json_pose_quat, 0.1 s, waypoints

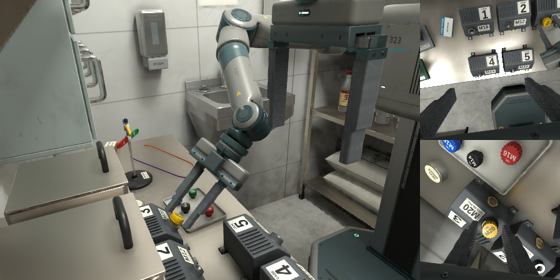R 797 -23 79, 70 -1 -71, -38 84 -39, 44. L 674 207 327, 0 0 -100, 0 -100 0, 128. Camera 949 487 480, -38 -84 -39, -90 43 -4
{"right": {"position": [0.797, -0.023, 0.079], "rotation": [0.363, -0.262, 0.887, -0.112], "gripper": 0.044}, "left": {"position": [0.674, 0.207, 0.327], "rotation": [0.000, -1.000, 0.000, 0.001], "gripper": 0.128}}

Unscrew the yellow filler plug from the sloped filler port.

{"right": {"position": [0.797, -0.022, 0.079], "rotation": [0.377, 0.201, 0.901, 0.081]}}
